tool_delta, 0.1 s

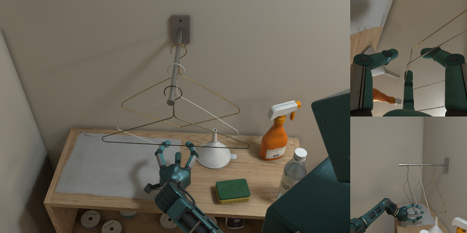R -12 938 810, 8 2 100, 0 -100 2, 50, tips 0 -31 153, 30 17 152, -30 17 152. Camera 1038, -2 70 71, 100 2 0

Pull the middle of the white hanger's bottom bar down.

R499516500493500500514t500499500i509505500m491505499
